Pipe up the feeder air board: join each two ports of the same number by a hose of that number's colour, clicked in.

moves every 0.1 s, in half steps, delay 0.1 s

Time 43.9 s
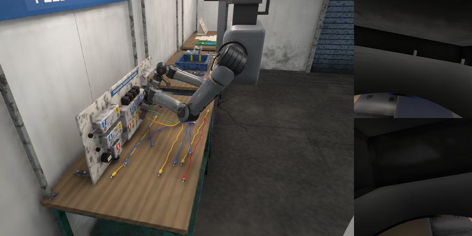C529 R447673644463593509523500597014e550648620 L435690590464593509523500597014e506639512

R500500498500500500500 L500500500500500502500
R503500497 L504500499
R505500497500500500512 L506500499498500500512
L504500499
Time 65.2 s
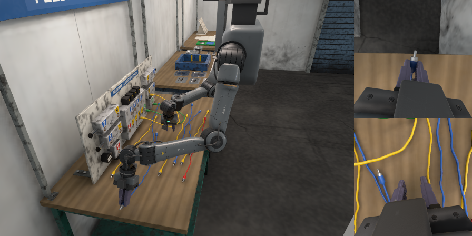C529 R482699567504593538600500490033e546647608 L436700422486592464407500537014e532644459

hold
hold
hold
hold
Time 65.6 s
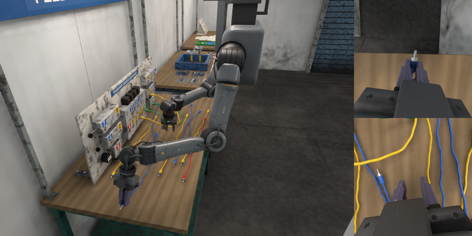C529 R482699567504593538600500490033e546647608 L436700422486592464407500537014e532644459

hold
hold
hold
hold
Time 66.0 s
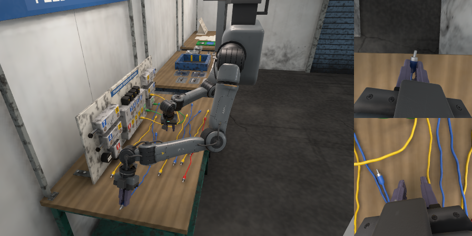C529 R482699567504593538600500490033e546647608 L436700422486592464407500537014e532644459

hold
hold
hold
hold
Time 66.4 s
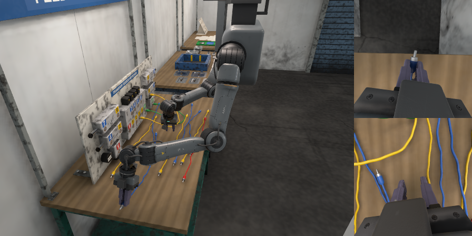C529 R482699567504593538600500490033e546647608 L436700422486592464407500537014e532644459

hold
hold
hold
hold
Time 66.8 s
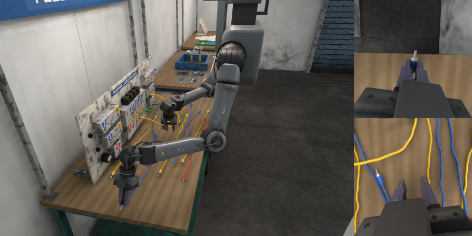C529 R482699567504593538600500490033e546647608 L436700422486592464407500537014e532644459

hold
hold
hold
hold
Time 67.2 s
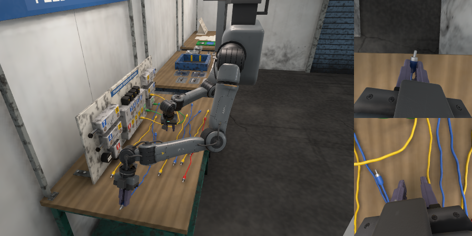C529 R482699567504593538600500490033e546647608 L436700422486592464407500537014e532644459

hold
hold
hold
hold
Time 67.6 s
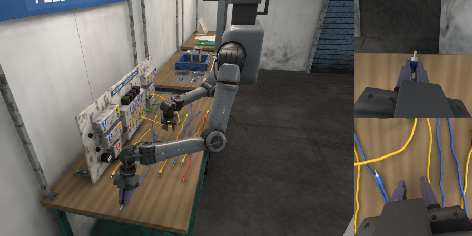C529 R482699567504593538600500490033e546647608 L436700422486592464407500537014e532644459

hold
hold
hold
hold
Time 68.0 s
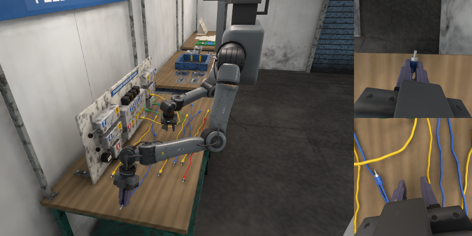C529 R482699567504593538600500490033e546647608 L436700422486592464407500537014e532644459

hold
hold
hold
hold
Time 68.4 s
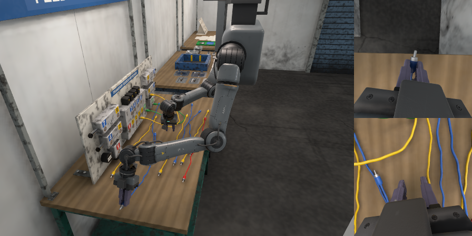C529 R482699567504593538600500490033e546647608 L436700422486592464407500537014e532644459

hold
hold
hold
hold
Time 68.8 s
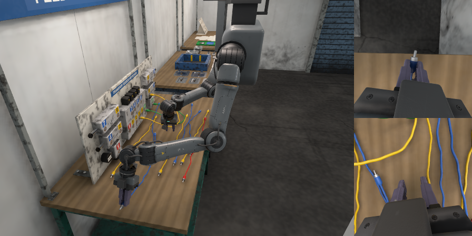C529 R482699567504593538600500490033e546647608 L436700422486592464407500537014e532644459

hold
hold
hold
hold
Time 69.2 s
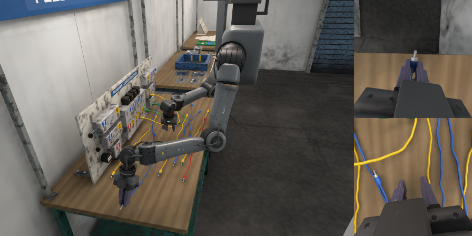C529 R482699567504593538600500490033e546647608 L436700422486592464407500537014e532644459

hold
hold
hold
hold
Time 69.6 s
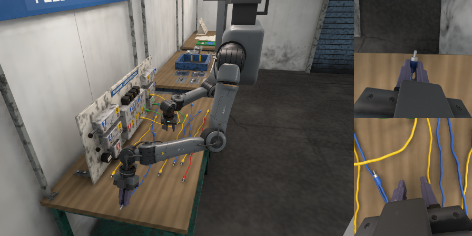C529 R482699567504593538600500490033e546647608 L436700422486592464407500537014e532644459

hold
hold
hold
hold
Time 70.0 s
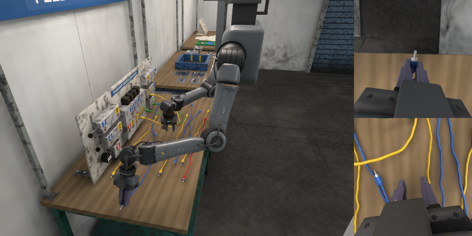C529 R482699567504593538600500490033e546647608 L436700422486592464407500537014e532644459

hold
hold
hold
hold
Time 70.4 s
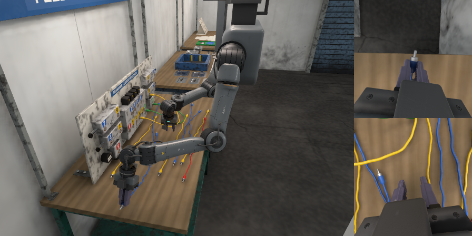C529 R482699567504593538600500490033e546647608 L436700422486592464407500537014e532644459

hold
hold
hold
hold
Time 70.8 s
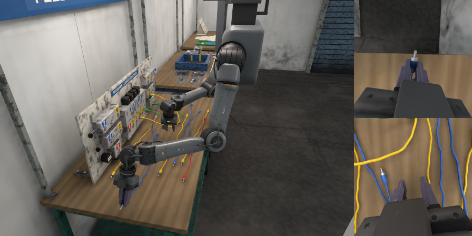C529 R482699567504593538600500490033e546647608 L436700422486592464407500537014e532644459

hold
hold
hold
hold
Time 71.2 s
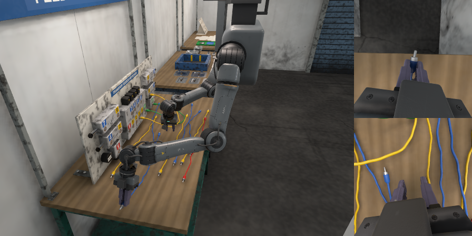C529 R482699567504593538600500490033e546647608 L436700422486592464407500537014e532644459

hold
hold
hold
hold
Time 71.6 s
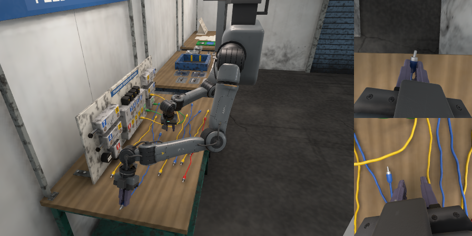C529 R482699567504593538600500490033e546647608 L436700422486592464407500537014e532644459

hold
hold
hold
hold
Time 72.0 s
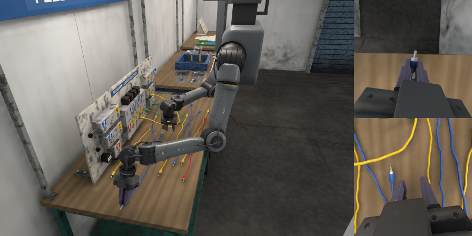C529 R482699567504593538600500490033e546647608 L436700422486592464407500537014e532644459

hold
hold
hold
hold
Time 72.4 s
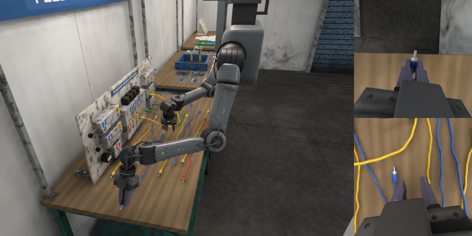C529 R482699567504593538600500490033e546647608 L436700422486592464407500537014e532644459

hold
hold
hold
hold
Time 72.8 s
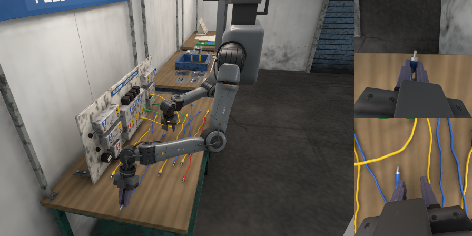C529 R482699567504593538600500490033e546647608 L436700422486592464407500537014e532644459

hold
hold
hold
hold
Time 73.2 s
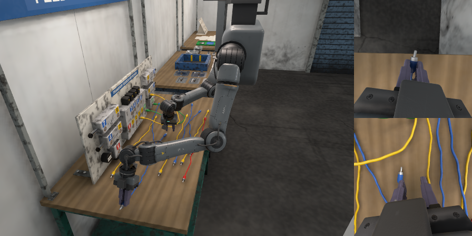C529 R482699567504593538600500490033e546647608 L436700422486592464407500537014e532644459

hold
hold
hold
hold
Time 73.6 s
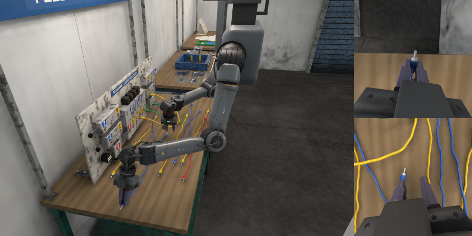C529 R482699567504593538600500490033e546647608 L436700422486592464407500537014e532644459

hold
hold
hold
hold
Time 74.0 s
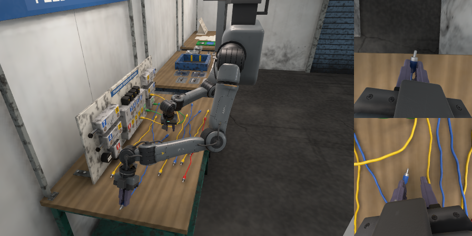C529 R482699567504593538600500490033e546647608 L436700422486592464407500537014e532644459

hold
hold
hold
hold
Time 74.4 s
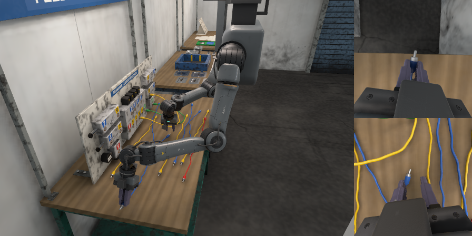C529 R482699567504593538600500490033e546647608 L436700422486592464407500537014e532644459

hold
hold
hold
hold
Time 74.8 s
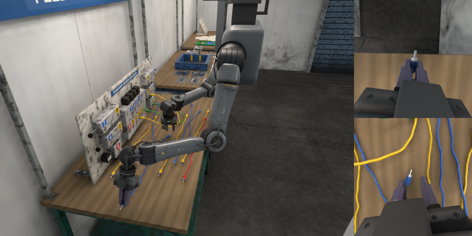C529 R482699567504593538600500490033e546647608 L436700422486592464407500537014e532644459

hold
hold
hold
hold
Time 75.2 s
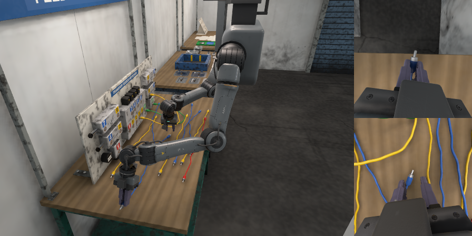C529 R482699567504593538600500490033e546647608 L436700422486592464407500537014e532644459

hold
hold
hold
hold
